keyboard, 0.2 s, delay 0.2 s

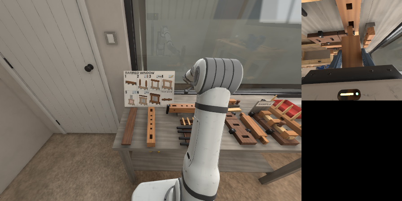R 407 430 594, 75 66 -1, 2 0 100, 50. Base. Camera 1363, 0 62 79, 100 0 0

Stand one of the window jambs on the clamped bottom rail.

> a2 f3 w1 x14
